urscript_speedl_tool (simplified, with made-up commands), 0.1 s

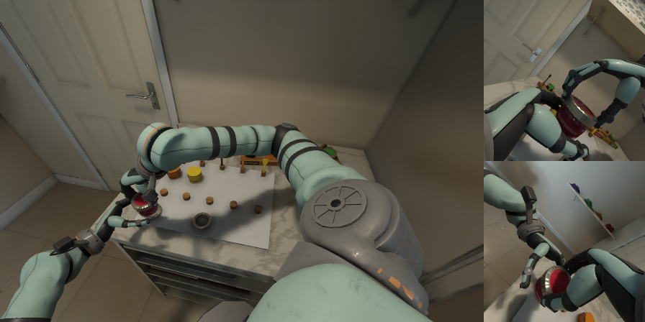R -231 406 292, 0 100 0, -97 0 23, 51, tips 19 8 105, 16 72 106, 3 71 105. L -234 441 288, 95 3 31, 31 0 -95, 70, tips 13 2 104, 18 -83 106, 3 -79 106. Base. Head -48 41. Camera 588, 2 68 73, 100 -3 0

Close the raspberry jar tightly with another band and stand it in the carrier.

right: speedl(in_tool([-0.149, 0.051, -0.030, 0.00, 0.01, 0.12]), a=5)
right: rq_move(142)
right: set_thumb([0.000, 0.000, 0.000])
right: set_index([0.000, 0.000, 0.000])
right: set_middle([0.000, 0.000, 0.000])
left: speedl(in_tool([-0.003, 0.000, -0.130, 0.00, 0.00, 0.00]), a=5)
left: rq_move(34)
left: set_thumb([0.000, 0.000, 0.000])
left: set_index([0.000, 0.012, 0.000])
left: set_middle([0.000, 0.000, 0.000])
set_base([0.000, 0.000, 0.00])
set_head([0.00, 0.00])
